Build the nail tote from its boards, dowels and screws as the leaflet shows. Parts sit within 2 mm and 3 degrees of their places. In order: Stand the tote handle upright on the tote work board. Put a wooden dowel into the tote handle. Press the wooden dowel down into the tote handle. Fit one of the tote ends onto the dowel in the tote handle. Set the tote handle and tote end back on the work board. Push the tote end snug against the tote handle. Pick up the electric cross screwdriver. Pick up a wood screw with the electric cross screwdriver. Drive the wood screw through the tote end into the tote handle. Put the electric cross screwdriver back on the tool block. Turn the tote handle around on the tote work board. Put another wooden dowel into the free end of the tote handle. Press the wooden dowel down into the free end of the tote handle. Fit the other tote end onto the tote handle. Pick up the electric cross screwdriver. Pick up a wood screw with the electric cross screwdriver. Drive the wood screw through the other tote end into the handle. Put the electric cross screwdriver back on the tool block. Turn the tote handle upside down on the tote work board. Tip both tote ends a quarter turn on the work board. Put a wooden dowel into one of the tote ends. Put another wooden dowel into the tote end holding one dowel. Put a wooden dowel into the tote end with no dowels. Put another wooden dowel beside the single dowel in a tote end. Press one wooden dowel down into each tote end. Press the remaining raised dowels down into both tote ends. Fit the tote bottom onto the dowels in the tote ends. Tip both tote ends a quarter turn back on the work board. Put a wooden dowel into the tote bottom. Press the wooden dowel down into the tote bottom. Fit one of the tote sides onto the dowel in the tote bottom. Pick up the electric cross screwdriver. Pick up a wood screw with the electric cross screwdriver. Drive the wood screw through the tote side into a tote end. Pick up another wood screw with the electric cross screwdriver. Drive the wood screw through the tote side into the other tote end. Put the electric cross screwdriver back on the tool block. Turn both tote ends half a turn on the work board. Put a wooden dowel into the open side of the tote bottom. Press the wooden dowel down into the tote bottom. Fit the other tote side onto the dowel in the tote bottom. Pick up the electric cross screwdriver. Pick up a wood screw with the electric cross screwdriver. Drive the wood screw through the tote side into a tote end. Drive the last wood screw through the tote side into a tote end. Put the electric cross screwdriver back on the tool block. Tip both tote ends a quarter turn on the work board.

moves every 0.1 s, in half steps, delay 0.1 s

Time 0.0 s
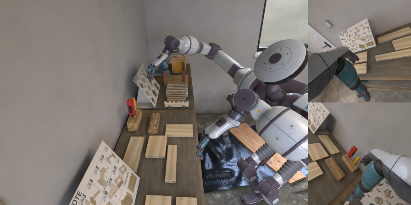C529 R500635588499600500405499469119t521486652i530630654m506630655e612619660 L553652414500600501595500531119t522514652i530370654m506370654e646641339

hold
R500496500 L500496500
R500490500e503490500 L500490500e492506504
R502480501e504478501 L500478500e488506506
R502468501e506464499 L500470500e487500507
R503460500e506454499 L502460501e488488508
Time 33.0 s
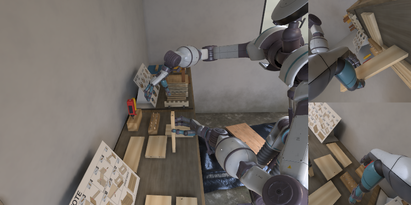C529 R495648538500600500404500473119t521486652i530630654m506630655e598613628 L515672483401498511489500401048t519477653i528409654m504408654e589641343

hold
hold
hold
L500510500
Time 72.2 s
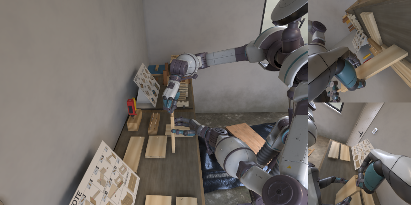C529 R511643479491599487445484418000t524548632i528564635m509555581e578620608 L515672483401498511489498401048t521478653i530409654m506409654e589640343

R500486500
R500476500
R500470500
R500470500
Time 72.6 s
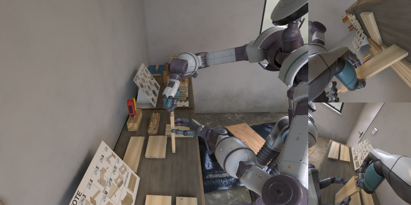C529 R511640479491599487445484418000t524548632i528564635m509555581e578619608 L515672483401497511489498401048t521478653i530409654m506409654e589640343

R500478500
R500490500
hold
Rt500501500i500499499m500500501
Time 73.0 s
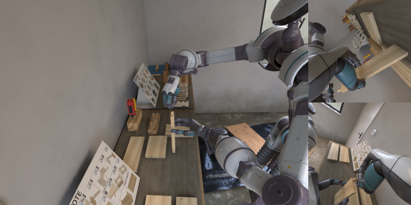C529 R511636479491599487445484418000t524548632i528564635m509555581e577616608 L515672483401497511489498401048t521478653i530409654m506409654e589640343

Rm500500502
Rm500499503
Rm500499503
hold
hold
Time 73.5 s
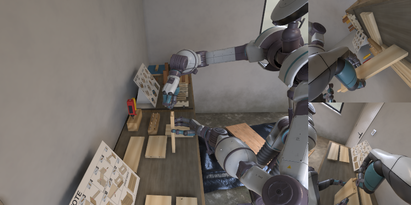C529 R511636479491599487445484418000t524548633i528564635m509554584e577616608 L515672483401498511489498401048t521478653i530409654m506409654e589640343

R503500500
Rm500500501 Lt505458487i499527493m500515495
hold
hold
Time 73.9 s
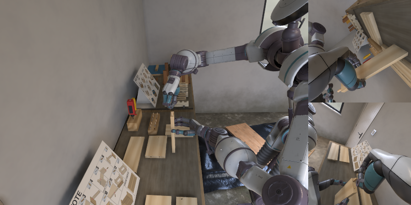C529 R512636479491599487445484418000t524548633i528564635m509554585e577616608 L515672483401497511489498401048t521478653i529409654m506409654e589640343

hold
Ri500499500
Rt507503502i499508505m500500503
Rt535519500i497541514m499503530
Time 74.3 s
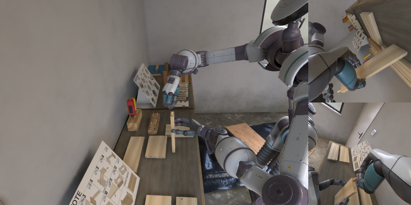C529 R512636479491599487445484418000t524548633i528565635m509554585e577616608 L515672483401498511489498401048t521478653i529409654m506409654e589640343

Rt553537490i500581506m497544566
Rt551553474i507590488m497610554
Rt524558462i509565478m499630510
Rt497550463i510536476m501595476
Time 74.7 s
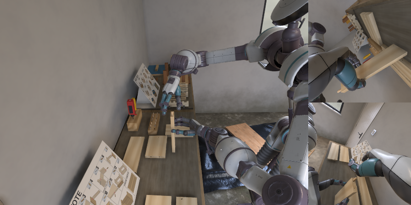C529 R512636479491599487445484418029t582589620i529652640m505624657e577616608 L515672483401498511489498401048t522478653i529409654m506409654e589640343

Rt487531475i505510492m501528484
Rt490510494i500494506m500498501
Rt494488510i491459528m499458522
Rt491468517i489418532m500401508
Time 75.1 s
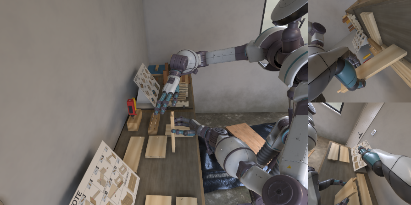C529 R512636479491599487445484418025t574627591i535667630m506678637e577616608 L515672483401498511489498401048t522478653i529409654m506409654e589640343

Rt478452514i492409520m502384468
Rt464443500i498430504m503416445
Rt469456496i500466496
Rt479473496
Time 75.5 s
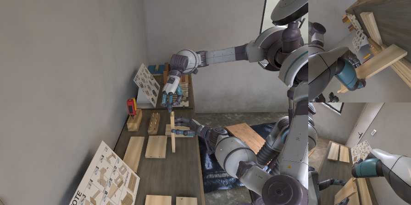C529 R512636479491599487445484418000t546573606i525571657m508557607e577616608 L515672483401498511489498401048t522478653i529409654m506409654e589640343

Rt491492495i501496499m500498492
Rt496497496m500500494
Rt497498497i501494498
hold
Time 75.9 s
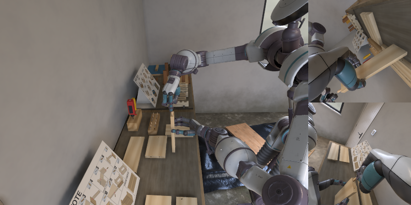C529 R512636479491599487445484418000t532556600i525564655m508554594e577616608 L515672483401498511489498401048t522478653i529409654m506409654e589640343

hold
Ri500498499
Ri500498500 Lt503458487
Ri500498500
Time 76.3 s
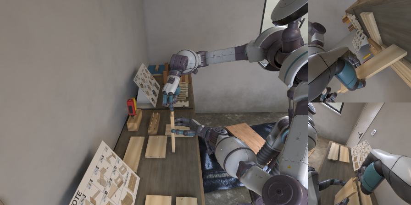C529 R512636479491599487445484418000t530555600i526559653m508555593e577616608 L515672483401498511489498401048t522478653i529409654m506409654e589640343

hold
Ri500501500
hold
hold
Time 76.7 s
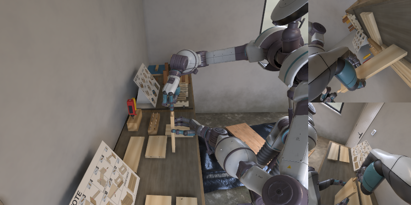C529 R512636479491599487445484418000t529554600i526559653m508555593e577616608 L515672483401498511489498401048t521478653i529409654m506409654e589640343

Ri500501501
hold
Ri500501500
R500498500498500499500
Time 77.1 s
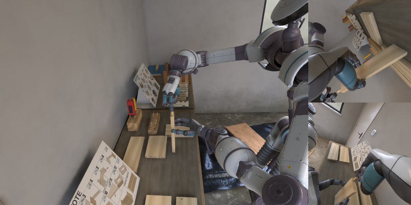C529 R512636479491599487445484418000t530554600i526560653m508555593e577616608 L515672483401498511489498401048t521478653i529409654m506409654e589640343

R500496503494500501500i500499500
R499494507487500500500i499500500
R500492513479498501500i500499500
R500492516473498501500i500499500
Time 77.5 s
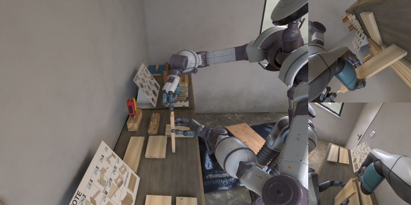C529 R512635480491598483445481419000t530554600i526560654m508555593e579618610 L515672483401498511489498401048t521478653i529409654m506409654e589640343

R501498511478500502500
R501506508483500502500
R502512501
R500512500
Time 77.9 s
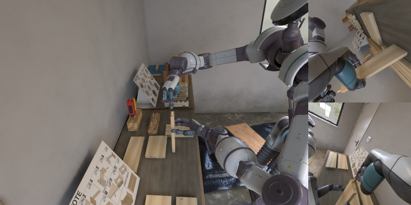C529 R512635482490594468446467422000t530554600i526560654m508555593e585623614 L515672483401498511489498401048t521478653i529409654m506409654e589640343

hold
hold
hold
hold
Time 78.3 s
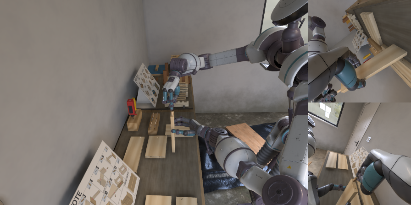C529 R512636481490594467446467422000t530554600i526560654m508555593e586624614 L515672483401498511489498401048t521478653i529409654m506409654e589640343

hold
hold
hold
hold
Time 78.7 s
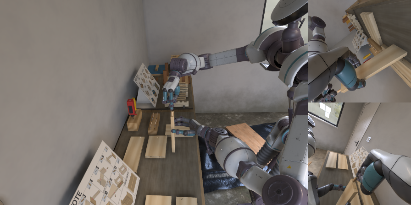C529 R512636481490594467446467422000t530554600i526560654m508555593e586624614 L515672483401498511489498401048t521478653i529409654m506409654e589640343

hold
hold
R500502500
R500504497
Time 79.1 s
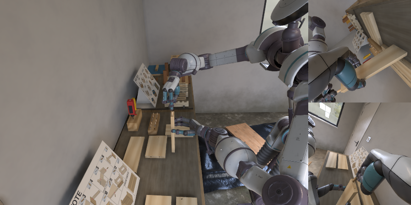C529 R512636481490594467446467422000t530554600i526560654m508555593e586624614 L515672483401497511489498401048t521478653i529409654m506409654e589640343

R498504496
R499506494
R498508496
R500510497
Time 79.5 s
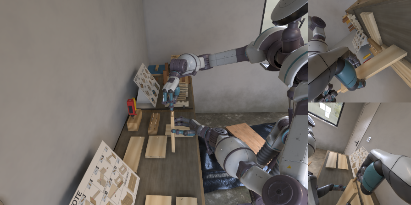C529 R511637481490594467446467422000t530554600i526560654m508555593e586625614 L515672483401497511489498401048t521478653i529409654m506409654e589640343

R500510500
R502510501 Lt502458487i501528492
R502510501
R500510500
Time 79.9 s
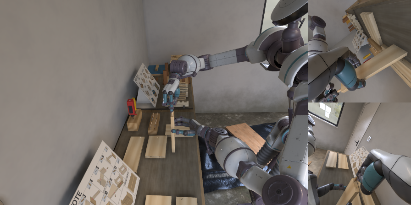C529 R511639480490594467446467422000t530554600i526560654m508555593e586626614 L515672483401498511489498401048t521478653i530409655m506409654e589640343

R500500500
hold
hold
hold
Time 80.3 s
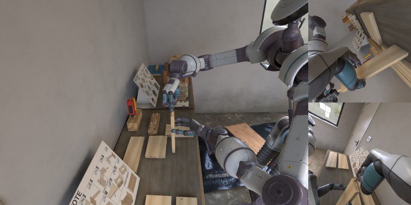C529 R511639480490594467446467422000t530554600i526560654m508555593e586626614 L515672483401497511489498401048t521478653i531409655m506409654e589640343

hold
hold
hold
hold
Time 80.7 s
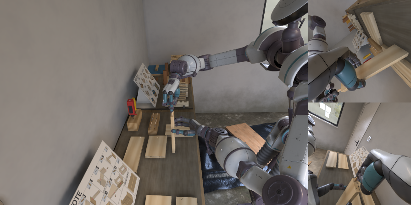C529 R512639480490594467446467422000t530554600i526560654m508555593e586626614 L515672483401498511489498401048t521478653i531409655m506409654e589640343

R500502500
R500508500
R500514500
R500518500
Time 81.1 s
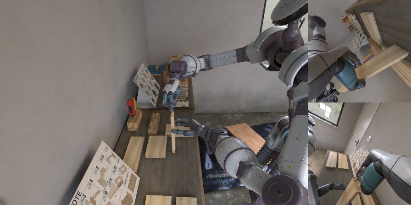C529 R511639480490594467446467422000t530554600i526560654m508555593e587626614 L515672483401498511489498401048t521478653i531409655m506409654e589640343

R500522500
R500520500 Lt505458488i498527493
R499514502
R500514500
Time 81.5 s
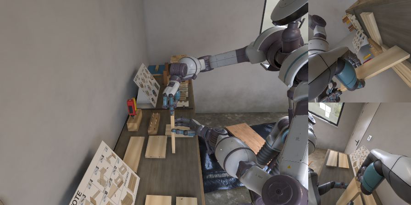C529 R512643480490594467446467422000t530554600i526561654m508555593e587628614 L515672483401498511489498401048t519477653i531409655m506408654e589640343

R500514500 Lt507459488
R500516500i500498499
R500518500
R500522503
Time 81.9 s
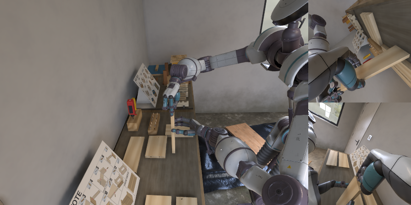C529 R511645480489594467447467422000t530554600i526560654m508555593e588629613 L515672483401498511489497401048t519477653i530409655m506408654e589640343

R500526503i500499500
R500532503
R497536503
R497542503
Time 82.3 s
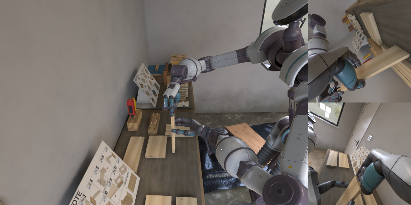C529 R512645480489594466447466423000t530554600i526561654m508555593e588629613 L515672482401497511489497401048t520477653i530409655m506408654e589640343

R496544505i501496499
Lt507458487
Ri501495498
R496542505i501493497
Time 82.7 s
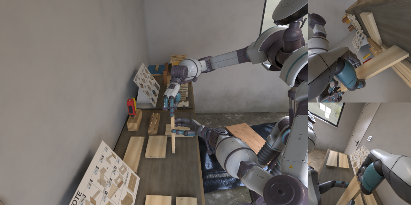C529 R512645480489593466447465423000t530554600i526564655m508555593e589630613 L515672482401497511489498401048t520478653i530409655m506409654e589640343

Ri500494498
R493504502500500500500
R495512503501500498500i501491497
R496524502504500498500
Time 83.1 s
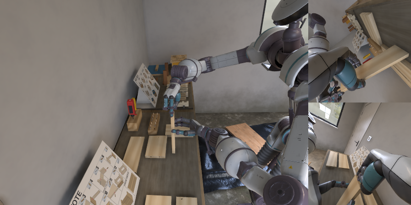C529 R512645480489593465447464423000t530554600i525563655m508555593e589630614 L515672482401497511489498401048t520478653i530409655m506409654e589640343

R502518501505500497500i501492497
R504508498i502489496
R501498498
R497488500i501491497
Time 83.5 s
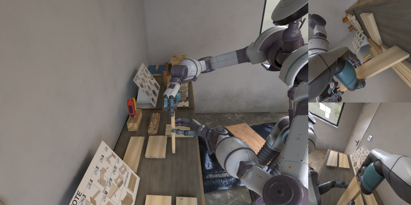C529 R512645480490594466447466423000t530554600i526560653m508555593e588630613 L516672483401498511489497401048t520477653i530409655m506408654e589640343

R497474500i501491497
R500460500i501494498
R503458500i501496498 Lt509458487i499527492
R502466501
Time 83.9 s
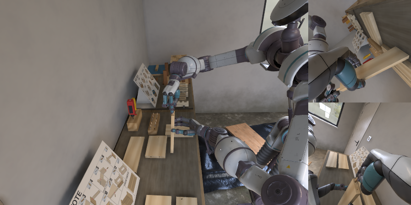C529 R512639480490594467446467422000t529554600i526557653m508555593e587628613 L515672483401497511489497401048t521477653i530409655m506408654e589640343

R500482500i500499500
Ri500501500
Ri499502501
Lt504457487m500514496
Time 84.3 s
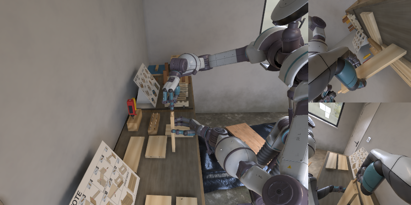C529 R512635480490594467446467422000t529553600i526557653m508555593e585626613 L515671483401497511489498401048t523478653i529409655m506410654e589640343

Ri500502501
hold
Ri500501500
R500504500
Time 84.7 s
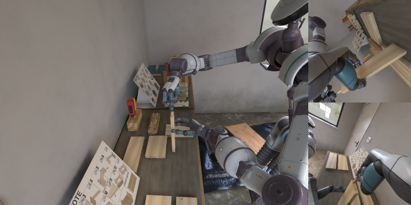C529 R512635480490594467446467422000t530554600i526560654m508555593e585626613 L515672483401497511489498401048t523478653i529409655m505410654e589640343

Lt503457487
Ri500499500
Ri500500501
Ri500499500
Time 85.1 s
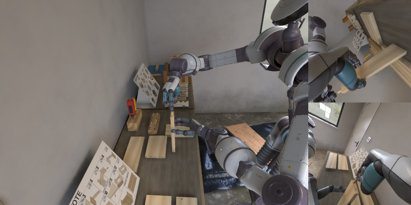C529 R512636480490594467446467422000t530554600i526560654m508555593e585626613 L515672483401497511489498401048t523478653i529409655m505410654e589640343

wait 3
L500502500497500500500
hold
L500500500497500500500t502458487
L501500498497500500500
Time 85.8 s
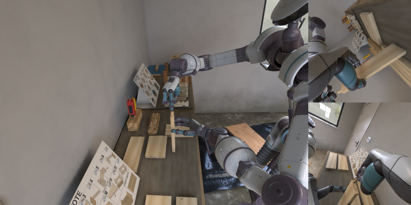C529 R512636480490594467446467422000t530554600i526560654m508555593e585626613 L515672483401497511489497401048t523478653i529409655m505410654e589640343

hold
hold
hold
hold
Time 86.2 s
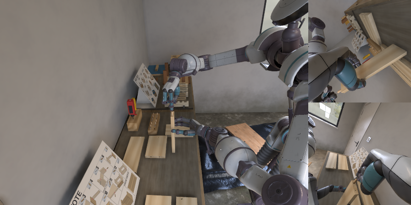C529 R512636480490594467446467422000t530554600i526560654m508555593e585626613 L515672482401497511489495401048t522478653i529409655m505409654e588640342

L500502500
L500504500
L500506500
hold
L500504500
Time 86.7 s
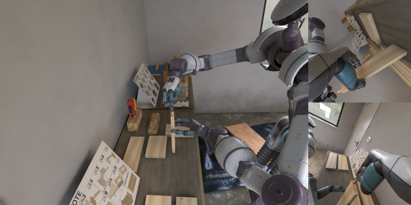C529 R512636480490594467446467422000t530554600i526560654m508555593e585626613 L515672483401497511489495401048t521478653i529409655m505409654e589640343

hold
hold
L500506500
L500508500
L500508500498500499500
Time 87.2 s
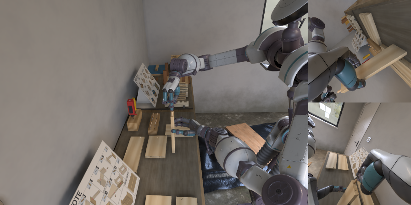C529 R512636480490594467446467422000t530554600i526560654m508555593e585626613 L515672483401497511489496401048t521478653i529409655m505409654e589640343

hold
hold
hold
R498500499
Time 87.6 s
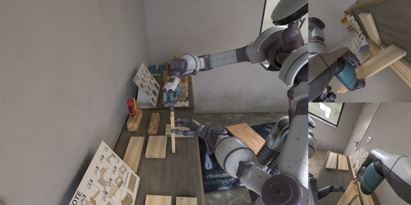C529 R512636480490594467446467422000t530554600i526560654m508555593e585626613 L515672483401497511489496401048t520478653i528409655m505409654e589640343

hold
hold
L500508500
hold
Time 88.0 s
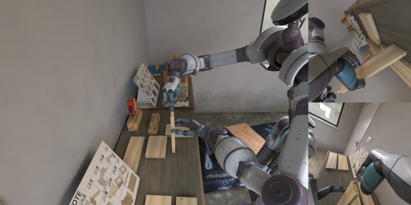C529 R512636479490594467446467422000t530554600i526560654m508555593e585626613 L515672483401497511489496401048t520478653i528409655m505409654e589640343

hold
hold
hold
hold
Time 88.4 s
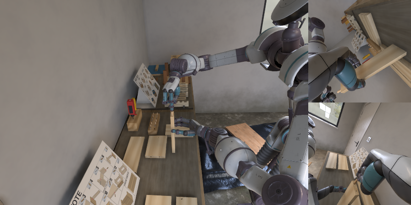C529 R512636479490594467446467422000t530554600i526560654m508555593e585626613 L515672483401497511489496401048t520478653i528409655m505409654e589640343

hold
hold
hold
hold
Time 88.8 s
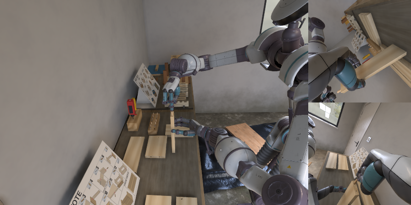C529 R512636479490594467446467422000t530554600i526560654m508555593e585626613 L515672483401497511489496401048t520478653i528409655m505409654e589640343

hold
R497502503
R498502506
R498504509
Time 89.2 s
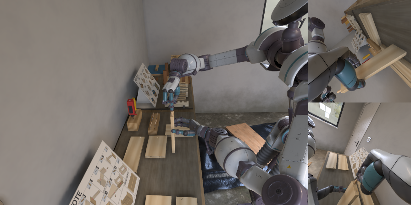C529 R512636480490594467446467422000t530554600i526560654m508555593e585626613 L515672483401497511489496401048t520478653i528409655m505409654e589640343

R498502509
hold
L501508498
hold
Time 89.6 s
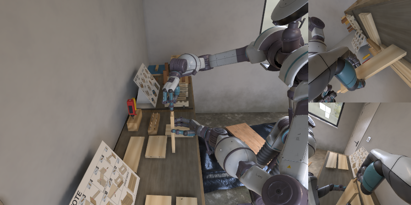C529 R512636481490594467446467422000t530554600i526560654m508555593e586626614 L515672483401497511489496401048t520478653i528409655m505409654e589640343

hold
hold
hold
hold
